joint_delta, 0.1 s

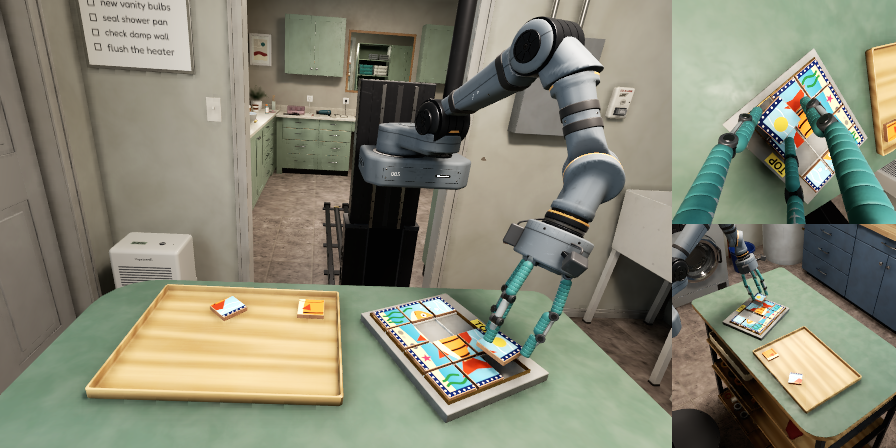R joints -24 4 51 100 146 -40 41, 622 92 83, 18 -36 -92, 43 -81 40, 66. Torso joints 869. Base. Camera 1117 -240 475, -93 6 -37, 4 100 6

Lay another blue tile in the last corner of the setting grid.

R488503529459538474529497
